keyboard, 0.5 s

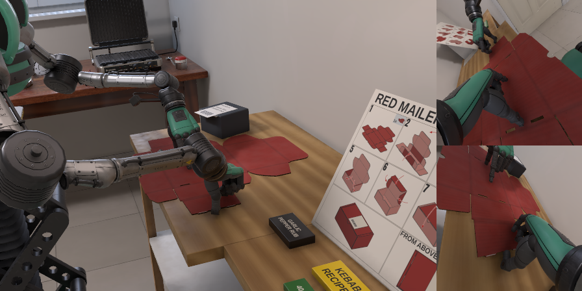R -34 543 1018, 5 99 11, 29 -12 95, 31, tips 14 15 107, 16 78 107, 6 44 74, -10 40 66, -22 39 60. L -137 530 1275, 6 100 2, -35 0 94, 69, tips 15 11 123, 15 -103 125, 6 -43 74, -10 -40 66, -21 -39 60. Base. Camera 543, -3 36 93, 100 8 0

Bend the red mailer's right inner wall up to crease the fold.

R> r12 w1 x1 thumb 2 1 0 L> x15 thumb 0 -1 0 index 0 -1 -1
